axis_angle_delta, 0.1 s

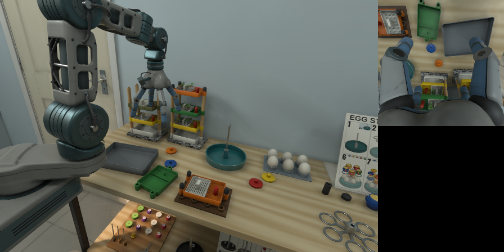R 460 -193 244, 0 -1 -100, 70 71 -1, 160, tips 0 -91 157, 92 0 158, 0 91 158, -91 0 157. Base. Camera -196 -565 529, 85 30 -42, 36 -93 4

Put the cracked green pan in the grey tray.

position: 2.7 4.2 1.8; rotation: 0.91 0.13 0.39 0.3; thumb: 0.0 -0.1 0.0; index: -0.1 0.0 0.0; middle: 0.0 -0.1 0.0; ring: 0.0 0.0 0.0
base: 0.0 0.0 0.0
